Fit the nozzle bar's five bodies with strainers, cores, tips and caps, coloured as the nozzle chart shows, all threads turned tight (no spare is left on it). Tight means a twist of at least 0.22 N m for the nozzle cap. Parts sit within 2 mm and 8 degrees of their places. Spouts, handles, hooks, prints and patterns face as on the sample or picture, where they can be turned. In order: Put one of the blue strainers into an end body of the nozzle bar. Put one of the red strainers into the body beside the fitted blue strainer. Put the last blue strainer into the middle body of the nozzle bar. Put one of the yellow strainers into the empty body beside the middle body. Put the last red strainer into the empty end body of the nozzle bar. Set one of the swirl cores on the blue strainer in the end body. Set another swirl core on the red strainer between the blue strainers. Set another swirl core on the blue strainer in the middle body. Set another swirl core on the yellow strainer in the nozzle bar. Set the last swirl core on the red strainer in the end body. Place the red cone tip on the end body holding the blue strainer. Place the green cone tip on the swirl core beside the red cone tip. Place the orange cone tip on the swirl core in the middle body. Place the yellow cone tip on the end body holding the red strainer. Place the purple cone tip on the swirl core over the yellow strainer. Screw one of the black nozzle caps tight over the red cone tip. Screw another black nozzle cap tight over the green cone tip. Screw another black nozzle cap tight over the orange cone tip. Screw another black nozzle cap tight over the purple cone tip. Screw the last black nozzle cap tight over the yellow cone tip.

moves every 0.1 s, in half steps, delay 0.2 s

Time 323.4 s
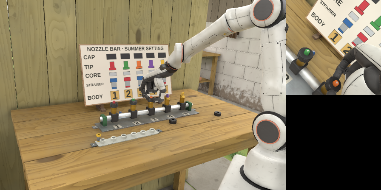C517 R515598545498600501432498573015t524541654i525591656m509563589r486559580l469559572e596490447

R499498497501532498500
R499498497501530498500
R499498497503534499500
R499498497502538501500
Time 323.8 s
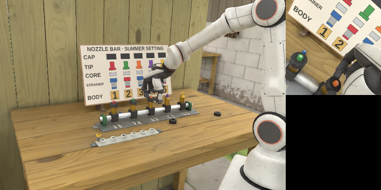C517 R515598545498600502448498585015t524541654i525590656m509564589r486560580l469559572e596490445

R499498497500542500500
R499498497501552498500
R499498497501562498500
R498498499501572498500
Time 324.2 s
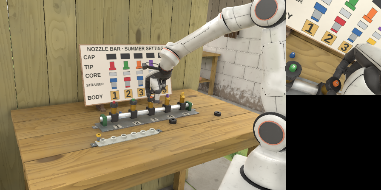C517 R516598545498600502481498598015t523541654i525591656m509564589r486560580l469559572e593490445

R498498499501582498500
R497498497502588496500
R496498498500592496500
R496498498499592497500
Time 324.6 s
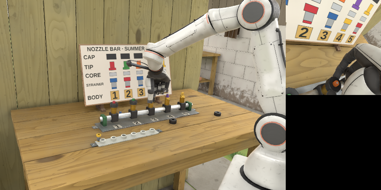C517 R516598544499600502531498595016t523540654i525590656m509564589r486560580l469559572e586493448

R496498498499592497500
R496498498499588497500t503507498i501494498r500501499
R498498499498562499500t501503499i500497499
R500498500498526499500t500499500i500499500r500499500
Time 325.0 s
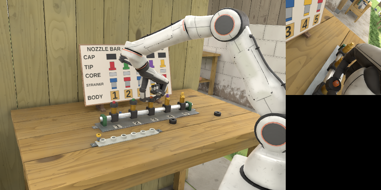C517 R515598544502600502589497546015t523541654i525591657m509564589r486560580l469559572e566506462

Rt500498500i500501500r500499500
Rt500498500i500501500
Rt500497500i500502500
Rt500497500i500503499
